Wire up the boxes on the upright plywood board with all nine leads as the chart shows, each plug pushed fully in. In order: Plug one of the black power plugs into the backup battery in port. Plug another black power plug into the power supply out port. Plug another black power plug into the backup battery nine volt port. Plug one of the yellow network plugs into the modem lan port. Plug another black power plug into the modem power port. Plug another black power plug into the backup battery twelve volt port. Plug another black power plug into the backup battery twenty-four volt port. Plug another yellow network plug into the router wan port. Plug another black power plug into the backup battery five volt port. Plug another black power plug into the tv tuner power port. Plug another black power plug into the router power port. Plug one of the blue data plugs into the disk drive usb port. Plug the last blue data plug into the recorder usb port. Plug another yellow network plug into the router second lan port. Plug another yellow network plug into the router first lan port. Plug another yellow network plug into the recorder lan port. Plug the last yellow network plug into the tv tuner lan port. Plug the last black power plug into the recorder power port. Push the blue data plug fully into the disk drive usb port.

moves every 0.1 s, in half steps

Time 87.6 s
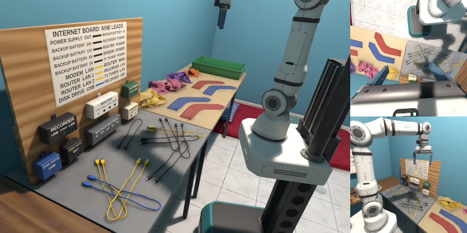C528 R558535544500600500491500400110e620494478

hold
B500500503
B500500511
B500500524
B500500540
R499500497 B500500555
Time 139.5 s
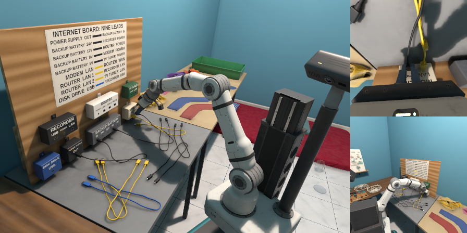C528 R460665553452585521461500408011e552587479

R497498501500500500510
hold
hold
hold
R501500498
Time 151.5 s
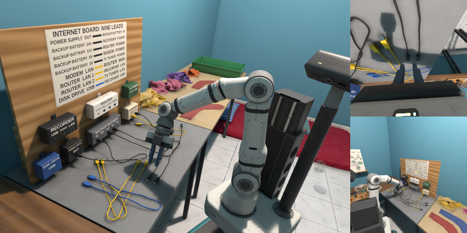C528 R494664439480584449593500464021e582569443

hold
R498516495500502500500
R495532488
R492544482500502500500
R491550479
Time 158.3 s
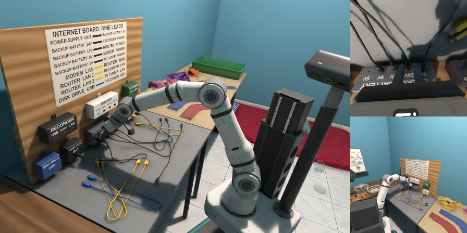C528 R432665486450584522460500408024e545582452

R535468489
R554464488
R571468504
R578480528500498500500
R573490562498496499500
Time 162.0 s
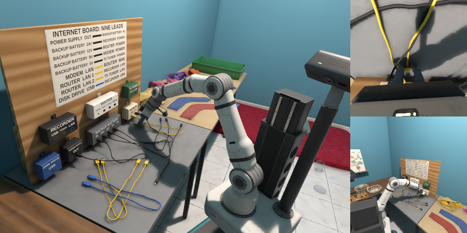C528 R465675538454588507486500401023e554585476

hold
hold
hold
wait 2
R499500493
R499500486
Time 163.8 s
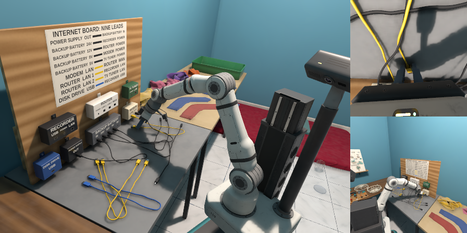C528 R465675531454588507486500401021e555583473

hold
hold
hold
R497500501499500502500
R495500502500500504500
R490502502501500507500
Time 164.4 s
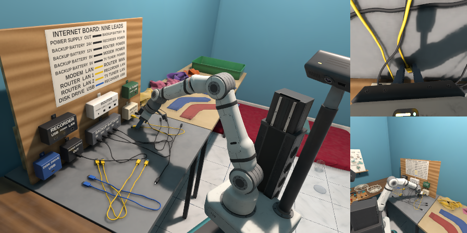C528 R464675531452587507486500401021e555583473

R488502501502500510500
R488502501502500510500
R492502502502500508500
R495502502
hold
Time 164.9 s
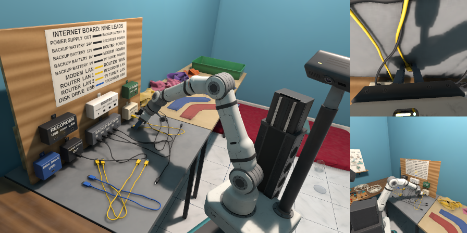C528 R462676532446584508486500401021e555583473

hold
hold
hold
R500500500500500500479
hold
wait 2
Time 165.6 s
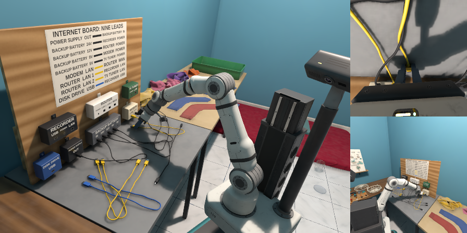C528 R462676532446584508486500401015e555583473

hold
hold
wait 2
R500486500
R500470500
R504444497
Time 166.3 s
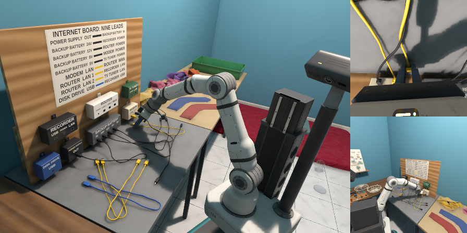C528 R462671532446584508486500401014e556582472

R506424494
R513414480500504500500
R517416464499508502500
R510422447499512502500
R497426435500516500500
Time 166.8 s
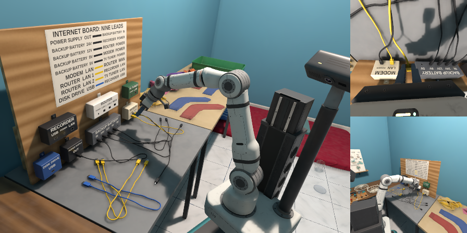C528 R465650523446583512479500402014e565576462

R481426426502518501500
R469424427501520503500
R463430434501520503500
R460442444499518502500
R456468467499512502500
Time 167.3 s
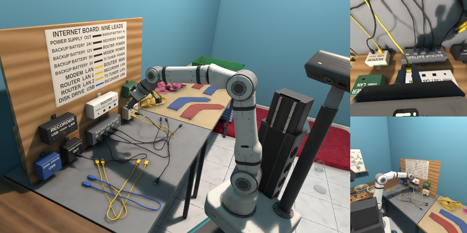C528 R456632505448582522462500407014e570572452

R455494492500506500500
R463510505500502500500
R476510507
R488506505
hold
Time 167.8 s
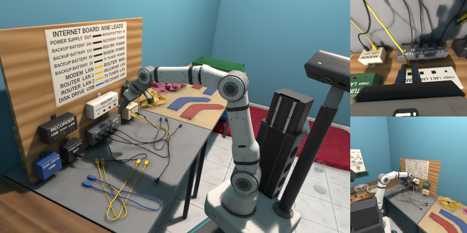C528 R449634506448582523461500408014e563575454

hold
hold
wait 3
R491498504
R482496508499502502500
R481498510
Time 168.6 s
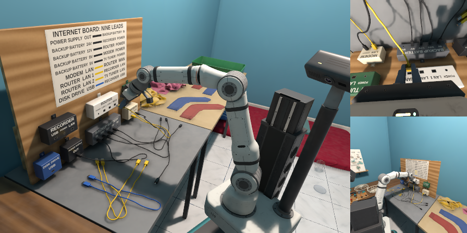C528 R447633507448582523460500408014e561575454

R485498508
R486498506
R486500506
R485500508
R482500508
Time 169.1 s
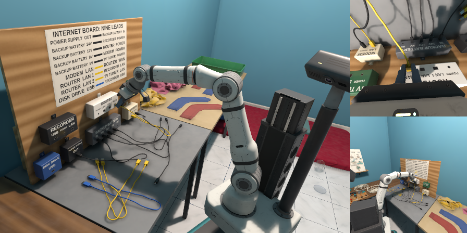C528 R444633508448582522460500408014e558577456

R482500508
R479500509
R485500508
hold
R491500504
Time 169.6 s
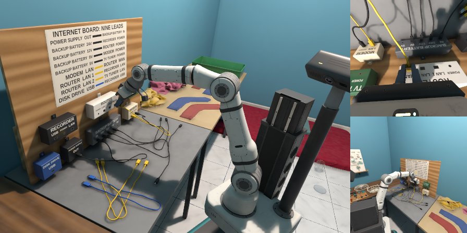C528 R443633509449583522460499408014e556578457

R494500503
R496500503
hold
hold
R496500503501500503510
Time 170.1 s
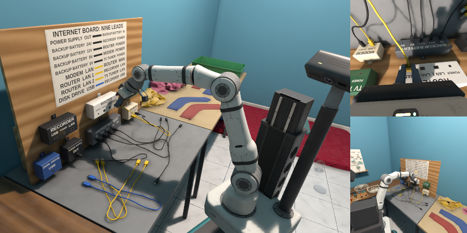C528 R443633509448583522460499408014e556578457

R496500503501500503507
hold
hold
R500500500
hold
R503496499
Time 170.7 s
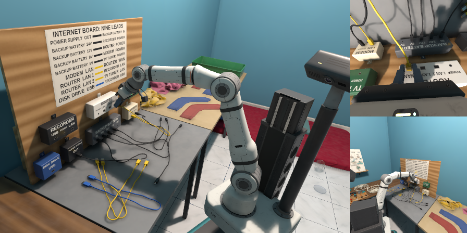C528 R442633509447582523460499408021e556578457

R509486496
R523474492
R541462488500502500500
R562462495500508500500
R580476511502514501500
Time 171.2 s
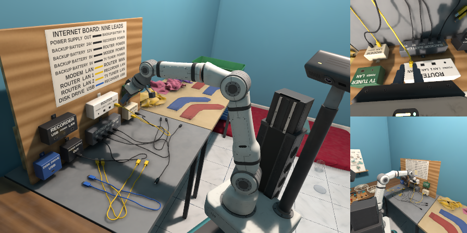C528 R453625508448582525456499410021e565574453

R587498533502522501500
R584522552501528503500
R577542564503532504500
R573552567504532502500
R569556566504532502500
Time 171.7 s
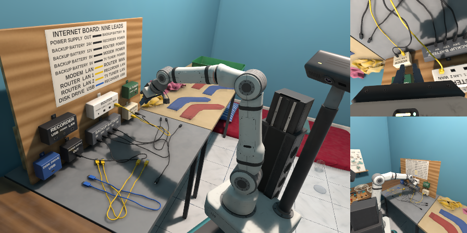C528 R474634523454580540434499425021e577571450

R568560568504532502500
R568560568504532502500
R568560568504532502500
R568562568504534502500
R568562568504534500500
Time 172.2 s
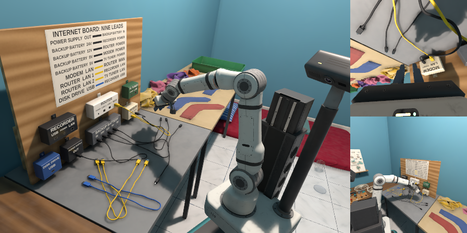C528 R492651542466577554415499448021e577571453

R567558565504532500500
R563556564504530502500
R553548553502524501500
R537534536503518499500
R521518520503510499500
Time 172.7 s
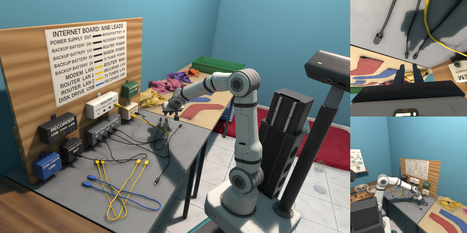C528 R506663555479576562405500468021e574573460

R508508506
hold
hold
hold
hold
R496514507500504500500
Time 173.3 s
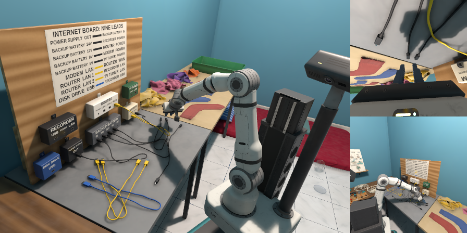C528 R506664556479575562405500469021e573573461

R494530515500508500500
R493546521500510500500
R493550521500510500500
R493540517
R496524512
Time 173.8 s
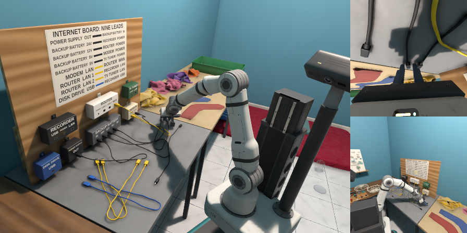C528 R504675561484576563403500475021e566577468

R499510506
hold
hold
hold
R500500500500502500479
hold
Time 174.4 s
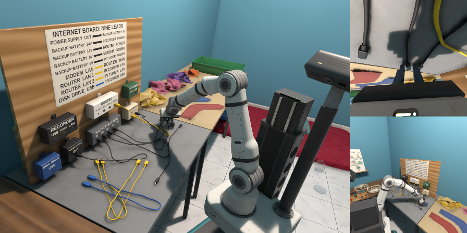C528 R504676561484576564403500476021e565578469

hold
hold
hold
hold
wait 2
R501486498500498500500
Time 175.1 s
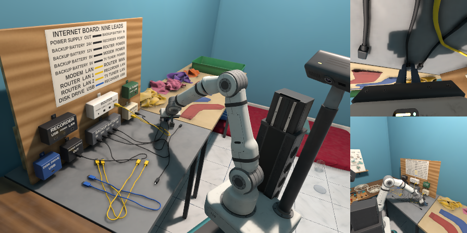C528 R504675561484576564403500476011e565578469

R500470496
R499450481500492500500
R496436461498484499500
R493432437498474499500
R491436420498466499500
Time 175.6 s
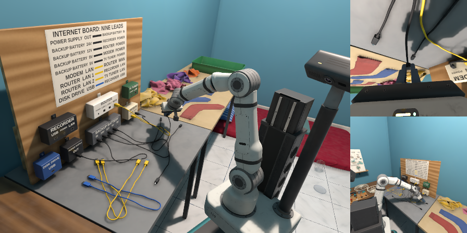C528 R503661551475576560408500462011e574573460

R488446408498462499500
R488456400498462499500
R484466398498462499500
R481474397497460501500
R474484395497460501500
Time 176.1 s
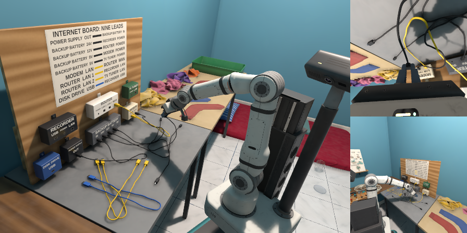C528 R499651524456577547427500432011e589569443

R465496395500460500500
R454508403500460500500
R441518416498462499500
R428530436498466499500
R416538457497472501500
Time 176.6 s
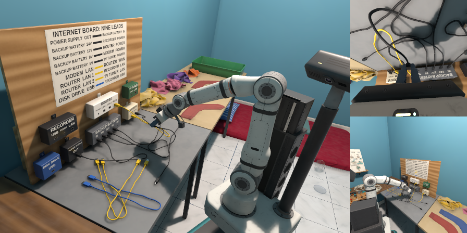C528 R485655502444577530453501411011e591569441

R407540487499482502500
R403538512500490500500
R401534528500494500500
R402526538
R411520539
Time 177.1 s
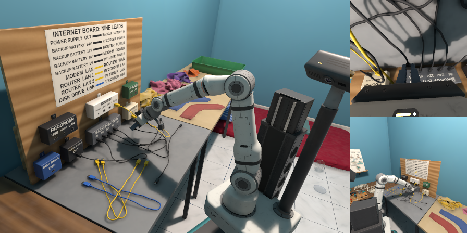C528 R459663507441577526460500408011e568573453

R425518535
R446514525
R466508516
R486502506
R495502502
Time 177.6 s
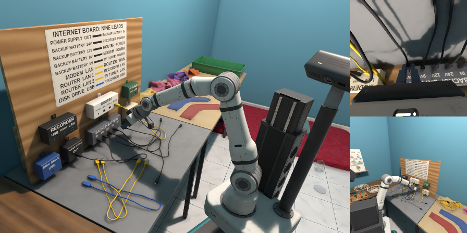C528 R449665511441577526460500408011e557578458

hold
hold
hold
R494498503
R488498505
R486500506500498500500
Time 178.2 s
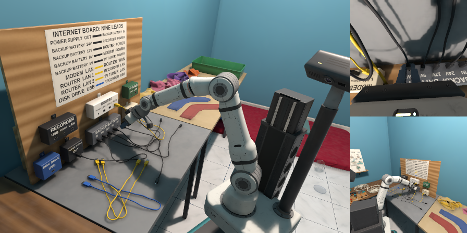C528 R447665512441577526460500408011e555578459

R486500506
R485500508
R483500507
R482500508
R479500509
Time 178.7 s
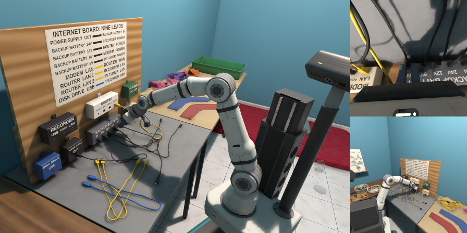C528 R444665513442577525461500408011e553580460

R482500508
hold
R495500502
R497500501
R498500499
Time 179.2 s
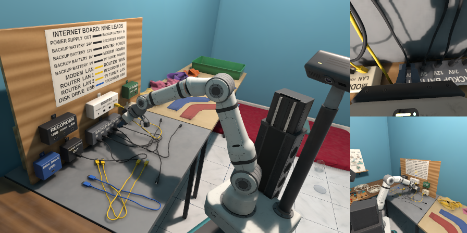C528 R443665514441577525461500408011e552580461

hold
hold
R498500499500500500510
hold
hold
hold
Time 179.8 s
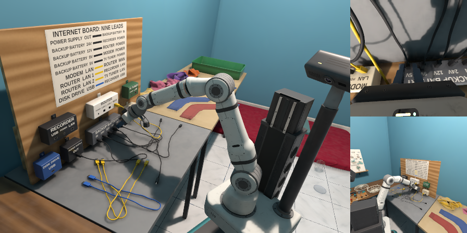C528 R443665514441576525461500408021e552580461

hold
hold
R504496500
R511488497
R526478489
R545470479
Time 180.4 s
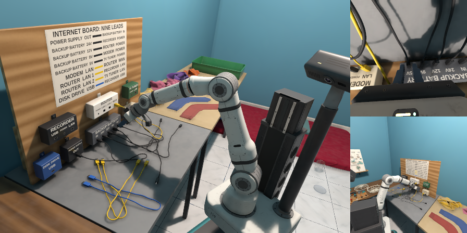C528 R447662512441576525461500408021e555579459

R566468470
R583476463500502500500
R596480461500504500500
R600480463498506499500
R601476472499514497500
